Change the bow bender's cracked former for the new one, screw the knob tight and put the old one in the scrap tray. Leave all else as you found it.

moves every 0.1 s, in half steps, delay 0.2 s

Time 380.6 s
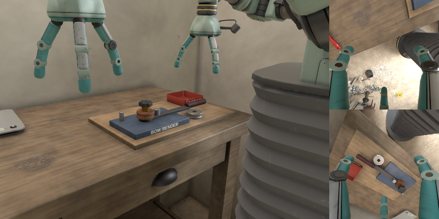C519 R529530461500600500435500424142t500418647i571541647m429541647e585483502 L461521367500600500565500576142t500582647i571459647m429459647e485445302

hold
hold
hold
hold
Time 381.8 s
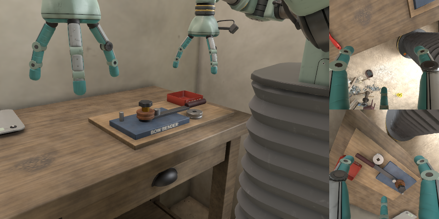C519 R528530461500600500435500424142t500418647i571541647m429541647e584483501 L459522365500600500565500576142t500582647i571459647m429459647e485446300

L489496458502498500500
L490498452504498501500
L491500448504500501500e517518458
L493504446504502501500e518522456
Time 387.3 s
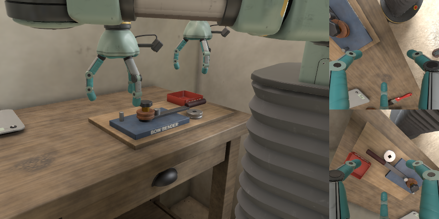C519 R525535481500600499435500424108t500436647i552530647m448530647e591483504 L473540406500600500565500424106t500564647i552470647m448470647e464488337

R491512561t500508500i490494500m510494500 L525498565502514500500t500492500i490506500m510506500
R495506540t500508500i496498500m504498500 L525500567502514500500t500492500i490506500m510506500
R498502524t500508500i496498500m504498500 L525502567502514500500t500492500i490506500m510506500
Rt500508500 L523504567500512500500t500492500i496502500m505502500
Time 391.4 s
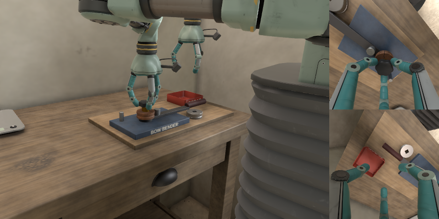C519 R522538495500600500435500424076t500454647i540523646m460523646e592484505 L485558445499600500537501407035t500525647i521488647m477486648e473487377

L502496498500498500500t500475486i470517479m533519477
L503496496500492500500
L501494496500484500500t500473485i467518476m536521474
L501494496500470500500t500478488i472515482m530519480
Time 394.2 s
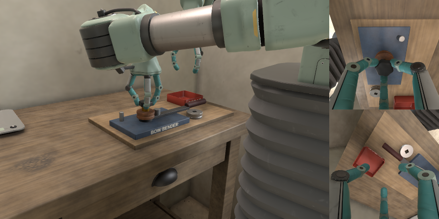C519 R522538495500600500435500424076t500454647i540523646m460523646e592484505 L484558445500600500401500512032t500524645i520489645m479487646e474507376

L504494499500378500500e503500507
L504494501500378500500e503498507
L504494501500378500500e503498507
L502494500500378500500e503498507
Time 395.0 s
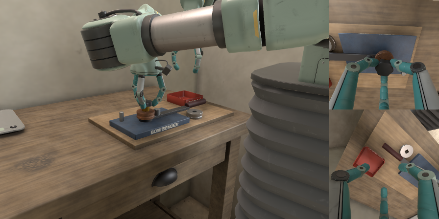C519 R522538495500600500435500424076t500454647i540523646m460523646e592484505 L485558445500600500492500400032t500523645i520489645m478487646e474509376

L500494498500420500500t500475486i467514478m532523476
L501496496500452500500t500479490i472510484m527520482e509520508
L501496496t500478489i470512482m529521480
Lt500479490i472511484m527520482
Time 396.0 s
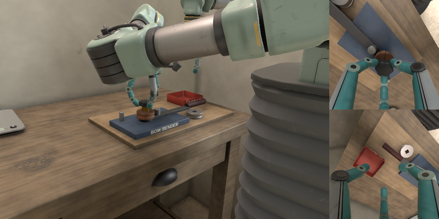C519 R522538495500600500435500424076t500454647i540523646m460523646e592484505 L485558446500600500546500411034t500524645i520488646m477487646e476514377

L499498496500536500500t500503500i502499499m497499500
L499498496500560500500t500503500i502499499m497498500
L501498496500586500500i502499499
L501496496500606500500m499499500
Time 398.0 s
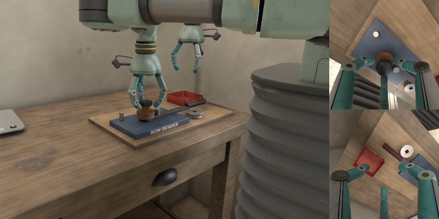C519 R522538495500600500435500424076t500454647i540523646m460523646e592484505 L484558445500600499482501598049t500532647i528484646m472484646e472489376

L503496496500624500500
L502496498500624498500
L500496498500626498500
L500498498500624500500
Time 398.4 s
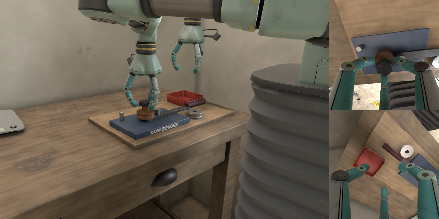C519 R522538495500600500435500424076t500454647i540523646m460523646e592484505 L485558445500600499560501580049t500532647i528484646m472484646e473486377

L500498498502624500500
L503498496500624500500
L501496496500626500500
L502496498500626500500
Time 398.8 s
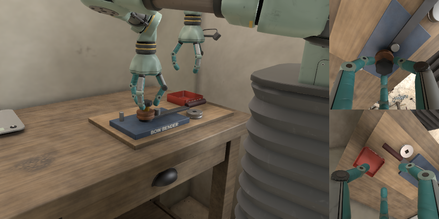C519 R522538495500600500435500424076t500454647i540523646m460523646e592484505 L484558445500600500599500510049t500532647i528484646m472484646e474482378

L500498498500624500500
L500498498500624500500
L501498496500614500500
L502496498500594500500
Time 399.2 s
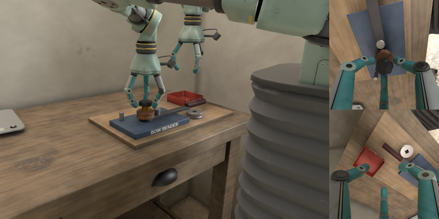C519 R522538495500600500435500424076t500454647i540523646m460523646e592484505 L484558445499600500575500434049t500532647i528484646m472484646e474479378

L502496498500564500500
L502498498500532500500
hold
hold
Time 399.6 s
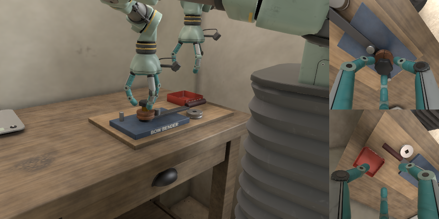C519 R522538495500600500435500424076t500454647i540523646m460523646e592484505 L484558445499600500537500407049t500532647i528484646m472484646e475477378

hold
L501496496500496500500t500492500i494504500m507504500
L501496496500494500500t500488500i491505500m510506500
L501496496500486500500t500488500i490506500m510506500
L502498498500474500500t500498499i496502499m503502499
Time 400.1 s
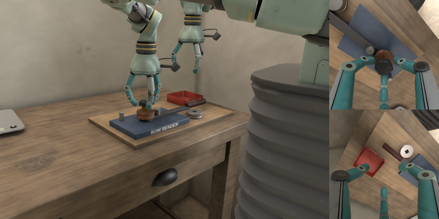C519 R522538495500600500435500424076t500454647i540523646m460523646e592484505 L484558445499600500538500407043t500529647i526485646m475485646e475477378

L500498498500452500500t500487493i481511490m517510490
L500500498500426500500t500477487i470517480m527516481
L500498498500402500500m527516482e497522504
L502496498500386500500t500477488
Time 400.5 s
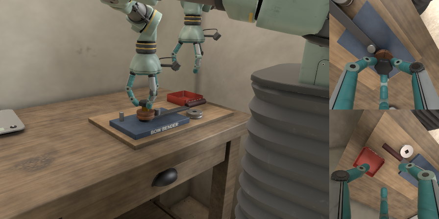C519 R522538495500600500435500424076t500454647i540523646m460523646e592484505 L484558445500600500557500418034t500524646i523488646m479488646e474478378

L500496498502378500500i471515482
L500496498502376502500
L500496498500376502500t500476487i469516480m528516482
L500496498500376500500t500473485i466518476m531518478
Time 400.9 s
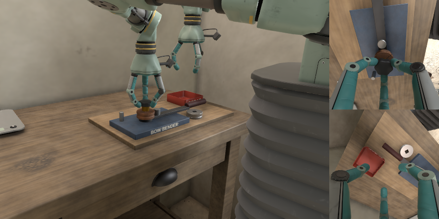C519 R522538495500600500435500424076t500454647i540523646m460523646e592484505 L485558445500600500598500479032t500524646i522488646m480488645e474481378

L498496498500376500500t500470482i463520471m535520473
L498496498500374500500t500469481i462522469m536521471
L498496498500374502500
L499496496500376502500i462521470
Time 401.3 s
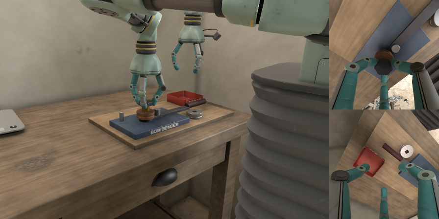C519 R522538495500600500435500424076t500454647i540523646m460523646e592484505 L485558445500600499583500556032t500523645i522488646m480488645e473484377

L499496496500376502500e498526498
L499496496500376500500
L499496496500374500500
L499496494500374500500
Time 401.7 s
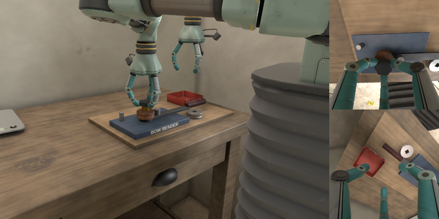C519 R523538495500600500435500424076t500454647i540523646m460523646e592484505 L485558446500600500515500599032t500523645i521488645m480488645e473489376

L499496494500376500500
L499496494500376500500
L501496494498376500500
L501496494498374500500e504534503
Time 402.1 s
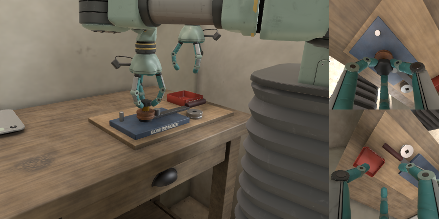C519 R522538495500600500435500424076t500454647i540523646m460523646e592484505 L485558446501600501438500578032t500523645i521487645m479488645e472493376

L501496494498374500500
L501496494500376500500
L503496494500376502500
L503496494500376500500
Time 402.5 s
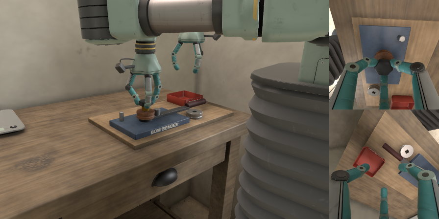C519 R522538495500600500435500424076t500454647i540523646m460523646e592484505 L484558446501600500400501507032t500523645i521487645m479488645e472499375

L503496494498376500500t500470482i463523469m537520471
L503496494498376500500
L503496496498376500500
L503496496500376500500
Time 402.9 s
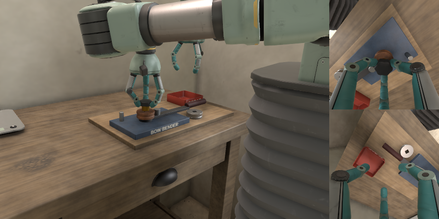C519 R522538495500600500435500424076t500454647i540523646m460523646e592484505 L484557445500600501426500432032t500523645i522487645m480488645e473504376

L503496496500376500500
L503496496500378500500t500473484i464520473m533519476
L503496496500396500500t500470482i461522469m536521472e512532512
L502496498500420500500
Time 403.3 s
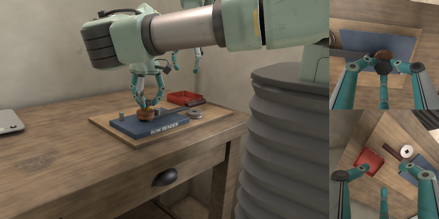C519 R522538495500600500435500424076t500454647i540523646m460523646e592484505 L484557445500600500499500400032t500523645i522488645m480488645e475509376

L502496498500454500500t500475486i466519476m531518478
L502496498500480500500t500479490i471517482m526515484
Lt500478488i469518479m528516482
Lt500478489i470517480m527515483
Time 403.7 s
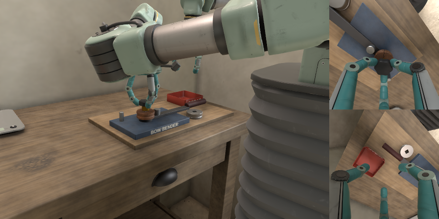C519 R522538495500600500435500424076t500454647i540523646m460523646e592484505 L484557445500600500544500410032t500523645i522488646m480488645e476513377

Lt500479489i471516481
L502496498500502500500t500489495i484509492m514508493
L502496498500504500500t500499500i499500500m501500500
L502496498500510500500t500501500i501499500m499499500
L504496499500516500500t500502500i502499500m498499500
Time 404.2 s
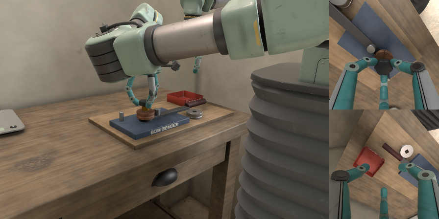C519 R522538495500600500435500424076t500454647i540523646m460523646e592484505 L484557445500600500544500410034t500524646i523487646m479488645e476513377

L504498501500534500500t500503500i503499500m498498500
L502498500500560500500t500505500i504498500m496497500
L500498498500586500500t500505500m496496500
L501496496500606500500
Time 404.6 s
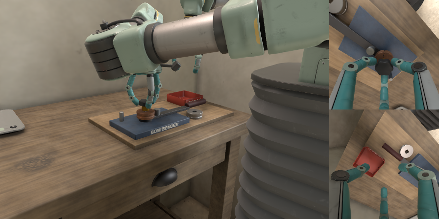C519 R522538495500600500435500424076t500454647i540523646m460523646e592484505 L485557446500600500524500403041t500528646i526486646m476486646e475511377

L501496496500618500500t500502501m498499501
L500496498502622500500
L500498498500624500500t500501501
L502498498500624500500t500501500i501499500
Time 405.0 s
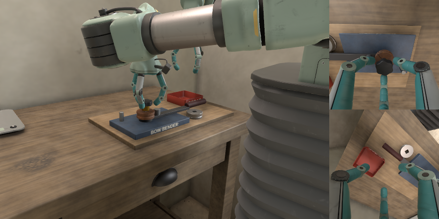C519 R522538495500600500435500424076t500454647i540523646m460523646e592484505 L485557446500600500452500412048t500532647i528484646m472483647e474505376

L502498498500624500500
L501496496500624498500
L501496496500624498500
L501496496500622500500e500478502
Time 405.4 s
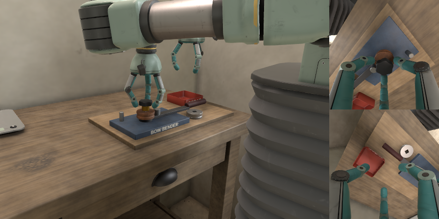C519 R522538495500600500435500424076t500454647i540523646m460523646e592484505 L485557446500600500403500476050t500533647i528483646m472484647e473499376

L502498498502622500500
L500498498502624500500
L500498498500624500500
L500496498500624500500
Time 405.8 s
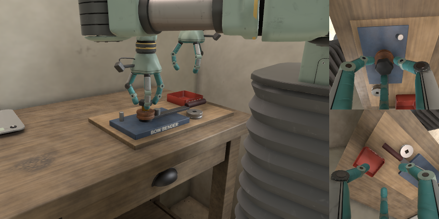C519 R522538495500600500435500424076t500454647i540523646m460523646e592484505 L485557446500600500416500554050t500533647i529483646m472484647e472494376

L502496498500624500500
L502496498500624500500
L503498496500624500500
L503496496500624500500
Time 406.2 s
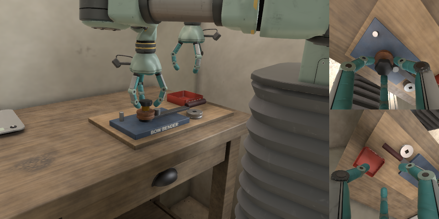C519 R522538495500600500435500424076t500454647i540523646m460523646e592484505 L485557446500600500482501598050t500533647i529483646m472484647e473489377

L503498496500624500500
L500496498500624498500
L500498498500624498500e503492505
L500496498500622500500
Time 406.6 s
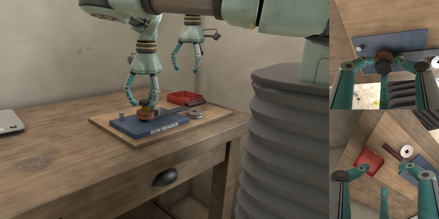C519 R522538495500600500435500424076t500454647i540523646m460523646e592484505 L485557445500600499560501580050t500533647i529483646m472484647e473484378

L503498496500624500500
L502498498500624500500
L500498498502624500500
L500496498500624500500
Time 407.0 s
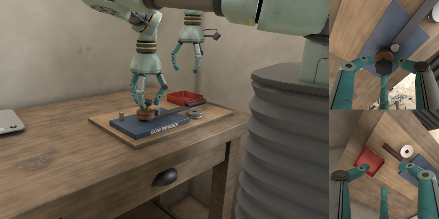C519 R522538495500600500435500424076t500454647i540523646m460523646e592484505 L485557446500600499599500511050t500533647i529483646m472484647e474481378

L501496496500624500500
L502496498500624498500
L503498496500612500500
L502498498500592500500
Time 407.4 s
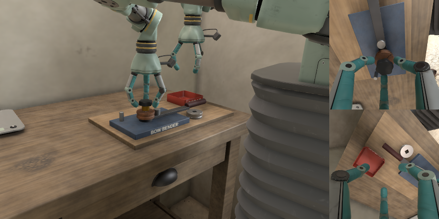C519 R522538495500600500435500424076t500454647i540523646m460523646e592484505 L485557445499600500576500435050t500533647i529483646m472484647e474478378

L500498498500564500500
L500498498500532500500
hold
hold
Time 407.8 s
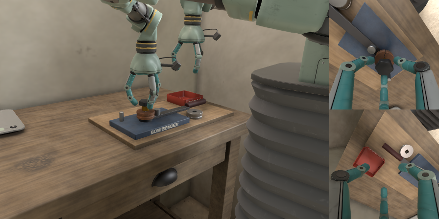C519 R522538495500600500435500424076t500454647i540523646m460523646e592484505 L485557446500600500539500408050t500533647i529483646m472484647e475477379

L503496496500498500500t500496500i497502501m504502500
L503496496500494500500t500488500i490506501m511506500
L500496498500486500500t500488500i490506500m511506500
L500498498500474500500t500494500i495503500m502501500
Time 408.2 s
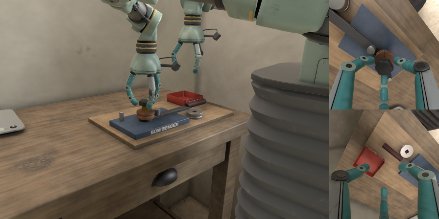C519 R522538495500600500435500424076t500454647i540523646m460523646e592484505 L485557445499600500540500408043t500529647i526485647m475485647e475477379

L502498498500450500500t500491495i488507494m513508493
L502500498500426500500t500478487i473515482m527518481
L502498498500402500500t500475486i469517479m531520478
L502496498500386500500t500476488i472515482m529518481e496522497
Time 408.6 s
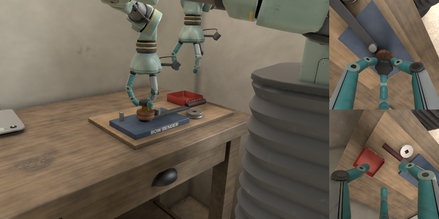C519 R522538495500600500435500424076t500454647i540523646m460523646e592484505 L485557445500600500565500424033t500525646i521488646m479487646e475478379

L502496498500378500500m528518481
L502496498502376500500
L502496498500376502500t500474486i469517479m532521477
L502496498500376500500t500471483i466519474m535523472
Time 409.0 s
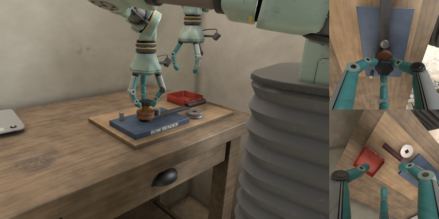C519 R522538495500600500435500424076t500454647i540523646m460523646e592484505 L485557445500600499600500491032t500524646i521488646m479487646e474481378

L502496498500376500500t500471484i466519475m534522474
L502496498500376500500i466520474m535523472
L502496498500376502500t500468481i463521470m538525468
L502496498500376502500
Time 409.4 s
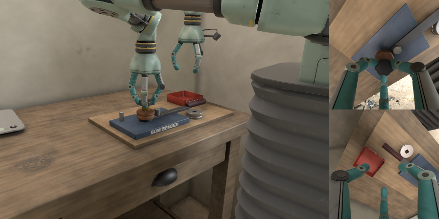C519 R522538495500600500435500424076t500454647i540523646m460523646e592484505 L485557446500600499575500566032t500524645i520488646m479487646e473484378

L502496498500376500500
L502496498502376500500e498528500
L502496498500376500500
L502496498500376502500
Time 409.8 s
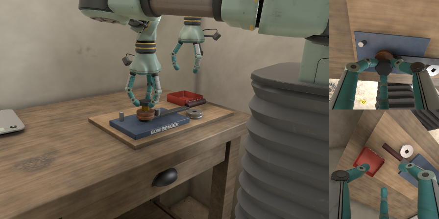C519 R522538495500600500435500424076t500454647i540523646m460523646e592484505 L484557445501600500502500600032t500524645i520488646m479487646e473488377

L502496498500376500500
L502496498500376502500
L502496498500376500500
L502496498500376500500e502534500
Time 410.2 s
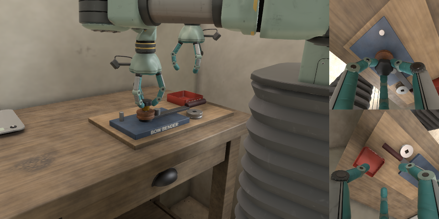C519 R522538495500600500435500424076t500454647i540523646m460523646e592484505 L484557445501600500429500570032t500524645i520488646m479487646e472492376

L502496498500376500500
L502496498500376500500
L502496498500376500500
L502496498500376500500
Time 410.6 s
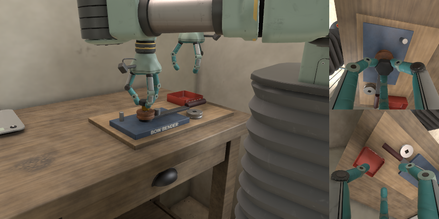C519 R522538495500600500435500424076t500454647i540523646m460523646e592484505 L485557445501600501400501496032t500524645i521488646m480487646e472498375

L502496498498374500500
L502496498498374500500
L502496498500376500500
L502496498500376500500m537526468
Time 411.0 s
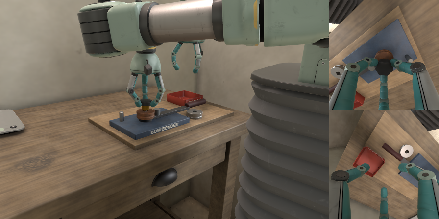C519 R522538495500600500435500424076t500454647i540523646m460523646e592484505 L485557445500600500435500424032t500524645i520488646m480487646e473503376

L502496498500376500500e512538510
L502496498498380500500t500473485i468518477m532523475
L502496498500396500500t500477489i473515483m527521481
L502496498500420500500
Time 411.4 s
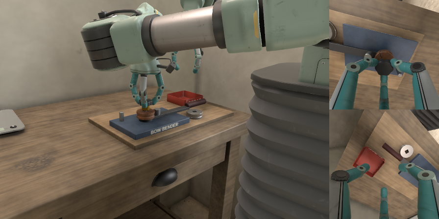C519 R522538495500600500435500424076t500454647i540523646m460523646e592484505 L485557445500600500511500401032t500524645i520488646m479488646e475510377

L502496498500452500500e509518508
hold
Li474516483
hold
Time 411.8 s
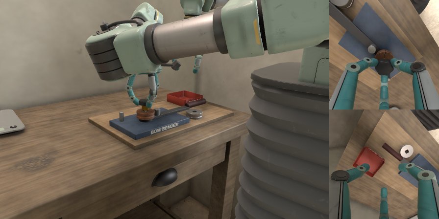C519 R522538495500600500435500424076t500454647i540523646m460523646e592484505 L485557446500600500547500412032t500524646i520488646m479488646e476513377

hold
L503496496500504500500t500488495i486508493m515511492
L503496496500508500500t500499500i499500500m501500500
L501496496500514500500t500502500i501499500m499499500
L501496496500522500500t500503500i503499500m499499500
L500498498500546500500t500504500i503499500m498499500
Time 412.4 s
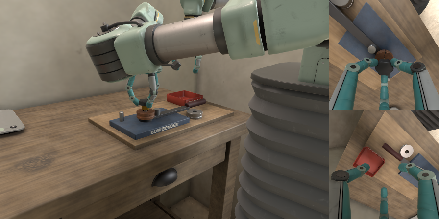C519 R522538495500600500435500424076t500454647i540523646m460523646e592484505 L485557446500600500544500410035t500525646i521486646m477488646e476512377

L500498498500572500500t500505500i506498500m496497500
L500498498502598500500m495496500
L500496498502616500500t500503500m497497500
L501498496500624500500
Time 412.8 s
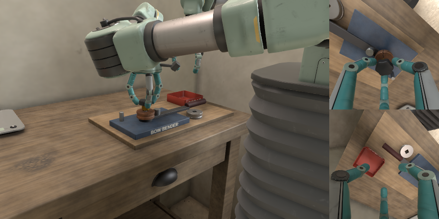C519 R522538495500600500435500424076t500454647i540523646m460523646e592484505 L485557446499600500510500401044t500530646i525485646m474486647e475509377

L501496496500626500500i501500500
L503496496500626500500
L502496498500626498500
L500498498500626500500e499476506
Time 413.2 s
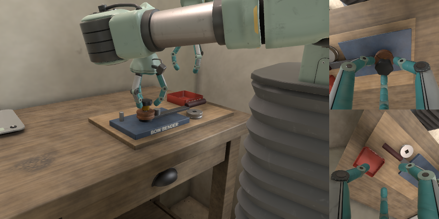C519 R522538495500600500435500424076t500454647i540523646m460523646e592484505 L485557445500600500435500424049t500532646i528484646m472483647e473503376

L500498498500624500500
L500498498500624500500
L500496498500626500500
L502496498500626500500
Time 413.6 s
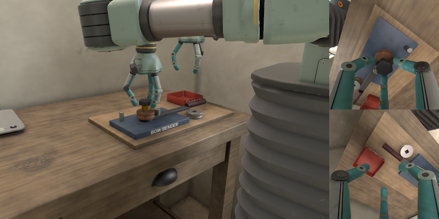C519 R522538495500600500435500424076t500454647i540523646m460523646e592484505 L485557445500600500400500497049t500532646i528484646m472483647e472497376

L502496498500626500500
L502496498500626498500
L501498496500626498500
L501498496502626500500
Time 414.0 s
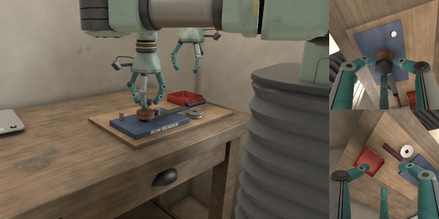C519 R522538495500600500435500424076t500454647i540523646m460523646e592484505 L485557446500600500430500572049t500532646i528484646m472483647e473491377

L503498496502626500500
L502496498500626500500e505486509
L502496498500626500500
L500496498500626500500
